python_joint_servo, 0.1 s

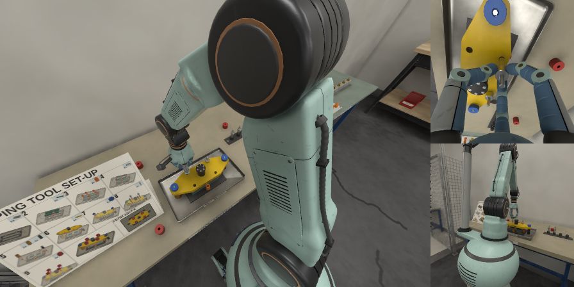R joints -11 13 121 -2 39 24, 385 76 139, 1 0 -100, 98 -21 1, 16, tips 0 -16 146, 14 8 146, -14 8 146. Torso joints 287. Base. Camera 35 166 694, 53 -37 -77, -57 -82 0
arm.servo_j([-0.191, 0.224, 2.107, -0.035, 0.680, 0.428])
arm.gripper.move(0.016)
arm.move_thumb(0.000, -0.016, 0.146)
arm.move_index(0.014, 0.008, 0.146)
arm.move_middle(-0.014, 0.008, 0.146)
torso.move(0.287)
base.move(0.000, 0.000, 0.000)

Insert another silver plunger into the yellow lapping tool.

arm.servo_j([-0.191, 0.235, 2.110, -0.036, 0.666, 0.428])
arm.gripper.move(0.001)
arm.move_thumb(0.000, -0.003, 0.140)
arm.move_index(-0.004, -0.002, 0.135)
arm.move_middle(0.005, -0.002, 0.135)
